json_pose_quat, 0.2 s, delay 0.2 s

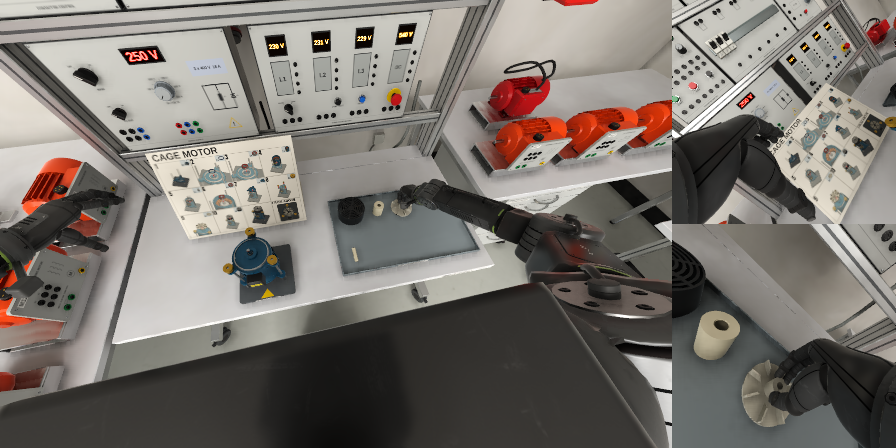R 544 -359 32, -1 0 -100, 100 -3 -1, 16, tips 13 25 104, 20 53 105, 5 54 105, -8 33 50, -18 33 45. L 429 381 337, 38 -18 -91, -82 38 -42, 81, tips 13 10 103, 18 -89 104, 3 -90 105, -11 -90 102, -24 -88 86. Base. Camera 118 -13 722, 49 -10 -87, -20 -98 0
{"right": {"position": [0.544, -0.359, 0.032], "rotation": [0.003, -0.718, -0.696, 0.002], "gripper": 0.016, "thumb": [0.013, 0.025, 0.104], "index": [0.020, 0.053, 0.105], "middle": [0.005, 0.054, 0.105], "ring": [-0.008, 0.033, 0.050], "little": [-0.018, 0.033, 0.045]}, "left": {"position": [0.429, 0.381, 0.337], "rotation": [0.115, -0.526, 0.823, -0.181], "gripper": 0.081, "thumb": [0.013, 0.010, 0.103], "index": [0.018, -0.089, 0.104], "middle": [0.003, -0.090, 0.105], "ring": [-0.011, -0.090, 0.102], "little": [-0.024, -0.088, 0.086]}, "base": [0.000, 0.000, 0.000]}

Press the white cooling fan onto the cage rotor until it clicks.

{"right": {"position": [0.540, -0.347, 0.064], "rotation": [0.003, -0.709, -0.705, 0.002], "gripper": 0.001, "thumb": [0.013, 0.035, 0.102], "index": [0.019, 0.049, 0.103], "middle": [0.005, 0.048, 0.103], "ring": [-0.008, 0.034, 0.048], "little": [-0.018, 0.034, 0.043]}, "left": {"position": [0.430, 0.381, 0.337]}}
